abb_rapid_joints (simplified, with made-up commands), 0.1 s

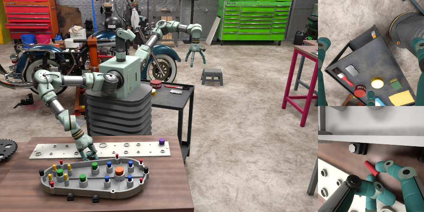R joints 70 138 -113 124 -77 27 -45, 126 -550 1009, 53 6 -85, -85 0 -53, 26, tips 0 29 103, 15 9 147, -15 9 147. L joints -17 129 22 94 -87 106 -107, 414 435 1299, 0 0 -100, 0 -100 0, 142, tips 0 82 147, 71 -41 147, -71 -41 147. Torso joints 483. Base. Camera 840 -1623 1909, -29 86 -42, 94 33 1
T_ROB_R: MoveAbsJ [69.8,138.1,-112.7,124.0,-76.6,27.5,-45.3], v10, fine, tool0;
T_ROB_R: g_MoveTo 26.3;
T_ROB_R: Set_thumb [0.0,28.6,102.7];
T_ROB_R: Set_index [15.0,9.0,146.6];
T_ROB_R: Set_middle [-15.0,8.9,146.8];
T_ROB_L: MoveAbsJ [-17.4,129.3,22.0,93.5,-86.6,106.4,-107.2], v10, fine, tool0;
T_ROB_L: g_MoveTo 142.1;
T_ROB_L: Set_thumb [0.0,82.0,146.6];
T_ROB_L: Set_index [71.1,-41.0,146.5];
T_ROB_L: Set_middle [-71.1,-41.0,146.5];
Set_torso [482.7];
Set_base [0.0,0.0,0.0];

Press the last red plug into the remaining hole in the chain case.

T_ROB_R: MoveAbsJ [69.8,137.9,-112.9,124.0,-76.9,27.0,-44.9], v10, fine, tool0;
T_ROB_R: g_MoveTo 26.4;
T_ROB_R: Set_thumb [0.0,28.6,101.7];
T_ROB_R: Set_index [14.8,9.1,146.6];
T_ROB_R: Set_middle [-14.0,8.3,146.8];
Set_base [-0.2,0.1,0.0];
